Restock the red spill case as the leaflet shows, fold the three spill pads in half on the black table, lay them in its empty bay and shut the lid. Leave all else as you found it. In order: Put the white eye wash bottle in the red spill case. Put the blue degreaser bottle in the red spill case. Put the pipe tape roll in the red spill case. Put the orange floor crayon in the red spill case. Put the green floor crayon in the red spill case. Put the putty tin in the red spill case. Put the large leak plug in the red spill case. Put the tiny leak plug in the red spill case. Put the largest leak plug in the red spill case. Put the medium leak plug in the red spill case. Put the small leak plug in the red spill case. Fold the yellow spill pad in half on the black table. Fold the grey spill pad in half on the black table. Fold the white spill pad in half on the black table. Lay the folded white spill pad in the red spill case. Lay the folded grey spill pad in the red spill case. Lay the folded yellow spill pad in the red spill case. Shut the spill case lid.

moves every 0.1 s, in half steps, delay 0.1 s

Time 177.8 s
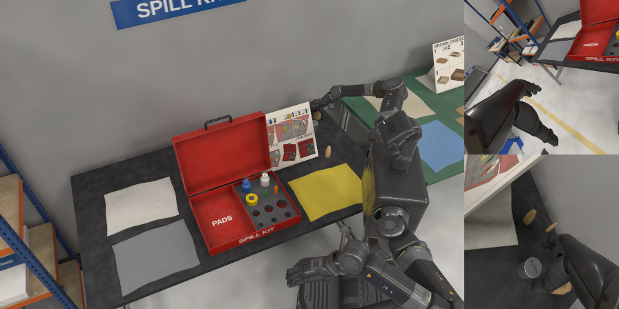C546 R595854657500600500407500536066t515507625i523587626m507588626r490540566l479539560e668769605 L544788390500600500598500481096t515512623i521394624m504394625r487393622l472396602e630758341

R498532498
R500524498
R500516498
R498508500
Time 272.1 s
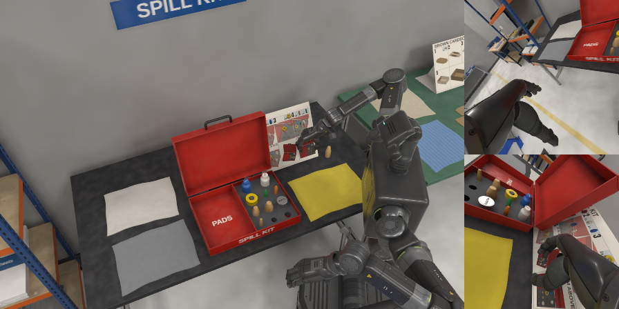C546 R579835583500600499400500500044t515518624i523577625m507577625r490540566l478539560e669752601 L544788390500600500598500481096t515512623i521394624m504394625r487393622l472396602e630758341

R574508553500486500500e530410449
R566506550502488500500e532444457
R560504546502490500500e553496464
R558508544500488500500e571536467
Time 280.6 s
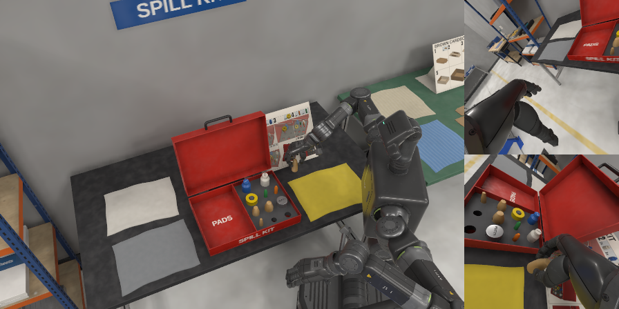C546 R554833552500600500401500511020t515528624i523562625m506565626r490542556l478541551e627791609 L544788390500600500598500481096t515512623i521394624m504394625r487393622l472396602e630758341

R477498411500510500500e372558459
R475498413500512500500e372548449
R475500411500512500500t502513496i499495498m500491496r500501500e376546436
R475500413500510500500
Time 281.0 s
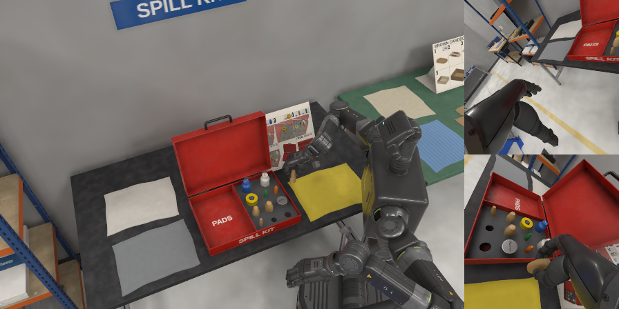C546 R550832534500600499402500518020t515528624i523562625m506565626r490542556l478541551e603802600 L544788390500600500598500481096t515512623i521394624m504394625r487393622l472396602e630758341

R477502413500510500500
R477510417500510500500e401518423
R477524423e420508433
R480536433500504498500e442512442
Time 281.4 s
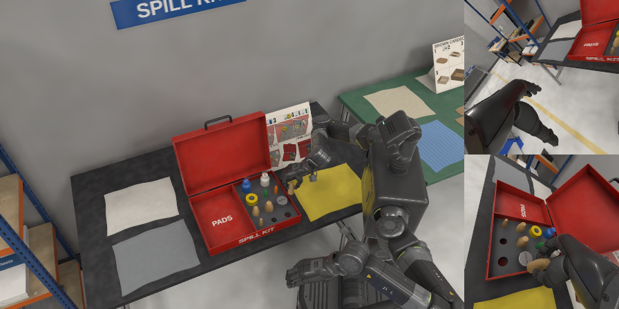C546 R546834518499600499403500525020t516528624i523562625m506564625r490543556l478541551e584806585 L544788390500600500598500481096t515512623i521394624m504394625r487393622l472396602e630758341

R484542447e464524451
R487540460
R491534472
R493522482
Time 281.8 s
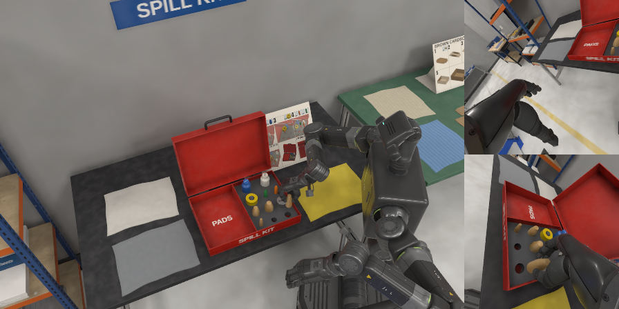C546 R543842507500600500403501526020t516528624i523562625m506564625r490543556l478541551e579811577 L544788390500600500598500481096t515512623i521394624m504394625r487393622l472396602e630758341

R498512492
R498504498t500514497i500495499m500492497
hold
hold
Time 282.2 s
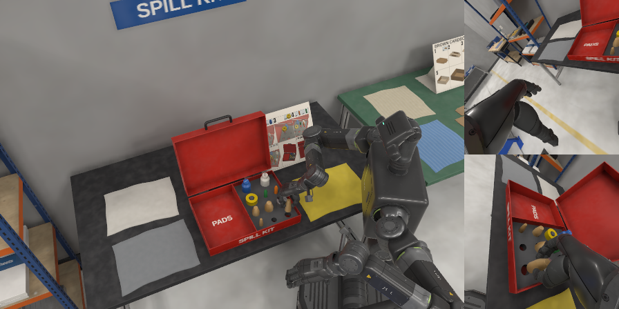C546 R543844505500600499403500526020t516528624i524562625m506564625r490543556l478541551e579812576 L544788390500600500598500481096t515512623i521394624m504394625r487393622l472396602e630758341

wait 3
R500498504
hold
hold
R500500504
hold
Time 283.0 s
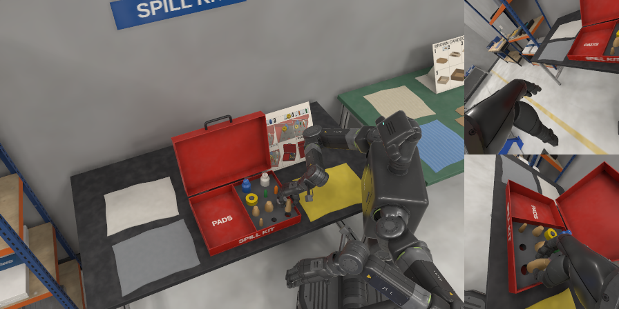C546 R543844506500600499403500526020t516528624i524562625m506564625r490543556l478541551e579811576 L544788390500600500598500481096t515512623i521394624m504394625r487393622l472396602e630758341

hold
R500502500
R500508500502500502500
R500512500
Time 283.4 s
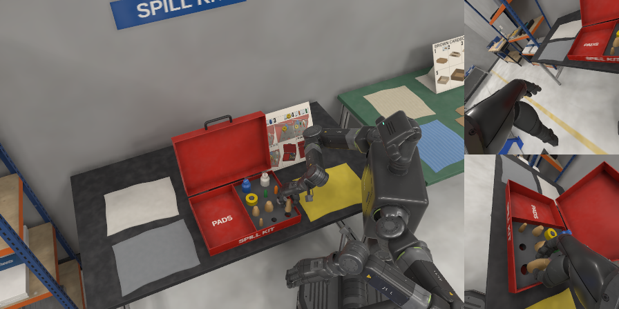C546 R543845505500600500403500526020t516528624i524562625m506564625r490543556l478541551e579812576 L544788390500600500598500481096t515512623i521394624m504394625r487393622l472396602e630758341

R500512502504500502500
R500512502
R500512500
R500512500502500500500
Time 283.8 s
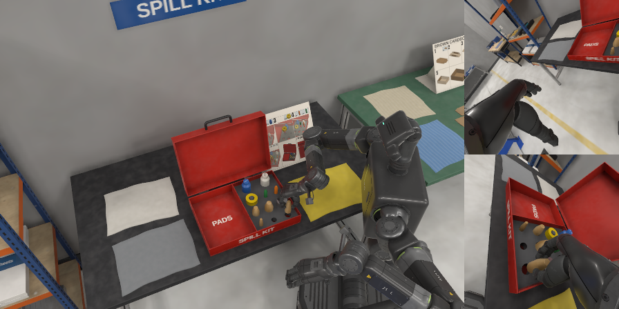C546 R543847505499600502403499526020t516528624i524562625m506564625r490543556l478541551e580813576 L544788390500600500598500481096t515512623i521394624m504394625r487393622l472396602e630758341

R500512500
R500512500504500500500
R500512500
R500512502502500502500
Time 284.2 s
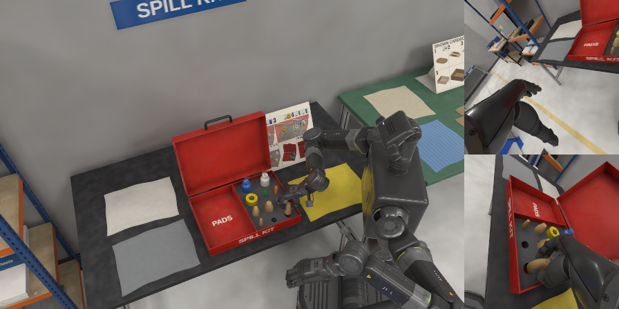C546 R543849505499600504403498526020t516528624i524562625m506564625r490543556l478541551e579814574 L544788390500600500598500481096t515512623i521394624m504394625r487393622l472396602e630758341

R500512502
R500512502
R498512502
R498512502
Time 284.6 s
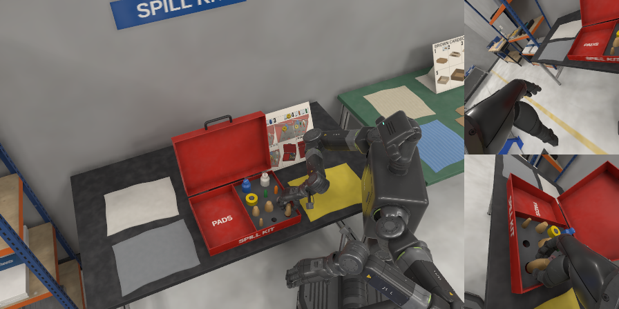C546 R543852505498600504403497526020t516528624i524562625m506564625r490543556l478541551e580815575 L544788390500600500598500481096t515512623i521394624m504394625r487393622l472396602e630758341

R498512502
R500512502
R500514504
R500512504
